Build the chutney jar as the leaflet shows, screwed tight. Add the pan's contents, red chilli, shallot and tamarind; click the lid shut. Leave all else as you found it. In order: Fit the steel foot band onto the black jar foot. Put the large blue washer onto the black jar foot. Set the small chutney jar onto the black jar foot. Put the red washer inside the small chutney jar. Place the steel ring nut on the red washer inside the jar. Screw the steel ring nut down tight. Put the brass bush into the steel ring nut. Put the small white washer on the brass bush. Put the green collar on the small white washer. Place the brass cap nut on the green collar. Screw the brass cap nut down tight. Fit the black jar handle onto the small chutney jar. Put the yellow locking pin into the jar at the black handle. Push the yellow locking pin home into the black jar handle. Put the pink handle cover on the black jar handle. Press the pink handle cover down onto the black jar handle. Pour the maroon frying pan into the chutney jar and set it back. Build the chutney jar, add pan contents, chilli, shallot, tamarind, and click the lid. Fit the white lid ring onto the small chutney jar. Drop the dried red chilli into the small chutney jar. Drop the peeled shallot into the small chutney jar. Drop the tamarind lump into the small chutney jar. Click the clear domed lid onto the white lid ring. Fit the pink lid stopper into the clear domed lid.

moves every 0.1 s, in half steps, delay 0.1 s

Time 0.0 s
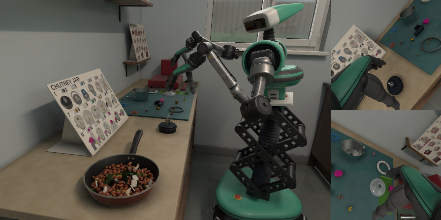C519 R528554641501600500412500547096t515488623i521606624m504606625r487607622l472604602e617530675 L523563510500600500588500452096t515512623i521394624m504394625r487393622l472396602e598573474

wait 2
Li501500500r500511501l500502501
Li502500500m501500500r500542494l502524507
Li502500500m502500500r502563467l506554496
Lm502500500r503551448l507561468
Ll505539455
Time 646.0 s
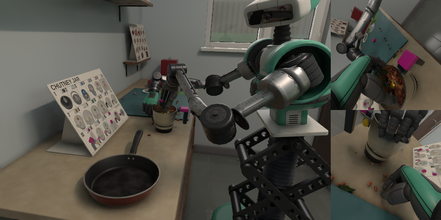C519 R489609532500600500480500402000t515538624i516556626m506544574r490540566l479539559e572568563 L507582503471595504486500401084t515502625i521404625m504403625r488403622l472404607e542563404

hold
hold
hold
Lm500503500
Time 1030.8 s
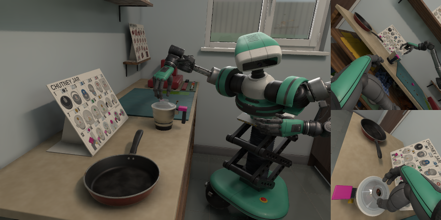C519 R500571511498600502439500421045t515517625i524577625m506577625r490540563l478540557e535545609 L616586484446504584584498554096t515522618i521385619m504384620r487384617l472388596e721536487

Rr500500502
Rr500500502
hold
hold
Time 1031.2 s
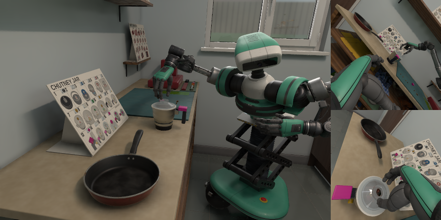C519 R500571511498600502439500421045t515517625i524577625m506577625r490540566l479540559e535545609 L616586484446504584584498554096t515522618i521385619m504384620r487384617l472388596e721536487

hold
hold
hold
hold
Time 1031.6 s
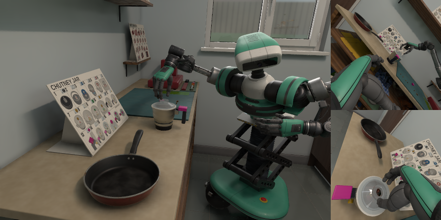C519 R500571511498600502439500421045t515517625i524577625m506577625r490540566l479540559e535545609 L616586484446504584584498554096t515522618i521385619m504384620r487384617l472388596e721536487

Ri500501500
Rt500495500i499507501m499492497
Rt500485501i496517501m499475482
Rt500476500i494522500m499471467
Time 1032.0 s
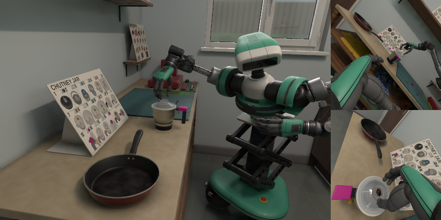C519 R500571511498600502439500421047t515514625i523581626m506572623r490540566l479540559e535545609 L616586484446504584584498554096t515522618i521385619m504384620r487384617l472388596e721536487

Rt500476498i494521498m501477456
Ri495512497m501490471
Rm501497487
Rm500500495
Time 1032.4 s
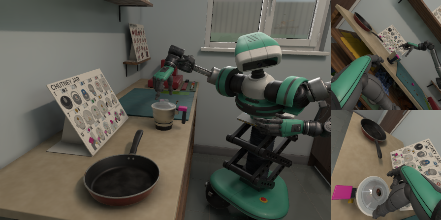C519 R500571511498600502439500421069t515489623i516604624m506543578r490540566l479540559e535545609 L616586484446504584584498554096t515522618i521385619m504384620r487384617l472388596e721536487

hold
Rm500500497
hold
R500496504t500507502i499497501
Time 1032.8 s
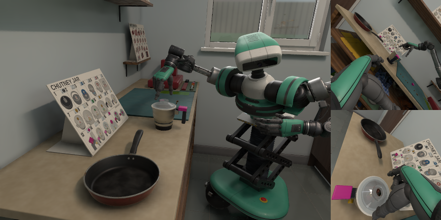C519 R500571511498600502439500421071t515488623i515605624m506544575r490540566l479540559e535545609 L616586484446504584584498554096t515522618i521385619m504384620r487384617l472388596e721536487

R500480524t500513501i499492501
R498466550t500515501i500488501
R497472585t500511500i500488500
R497488611t500510500i500488500e502522594
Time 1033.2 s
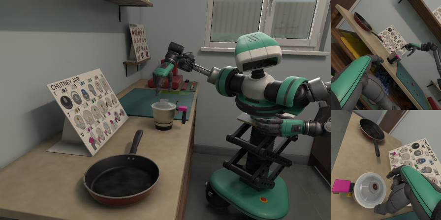C519 R500567518498600502439500421052t515502625i515594625m506543574r490540566l479540559e535544613 L616586484446504584584498554096t515522618i521385619m504384620r487384617l472388596e721536487

R494498623500502498500t500511500i500488500
R492500625t500505500i500496500
R494500625t501511499i501491500m500500498r500500498l500500499
R496498625t500502500i500497500m500501500r500499500l500499500
